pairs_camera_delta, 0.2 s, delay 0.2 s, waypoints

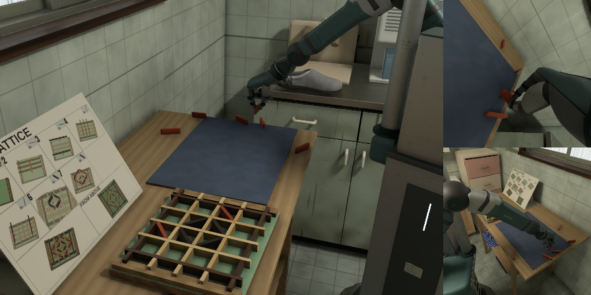R 121 -144 1553, -1 78 63, -95 -22 24, 0, tips 15 36 124, 16 54 125, 6 42 63. Base. Camera 662, 1 -89 -45

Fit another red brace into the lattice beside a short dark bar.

position x=+1 y=+0 z=+0 rotation rx=+0.5 ry=-0.1 rz=+0.1 grip=+1 thumb thumb_x=+1 thumb_y=+8 thumb_z=-2 index index_x=+1 index_y=-8 index_z=-3 middle middle_x=+0 middle_y=+0 middle_z=+0 | base forward=-12 left=+0 turn_left=+3.0
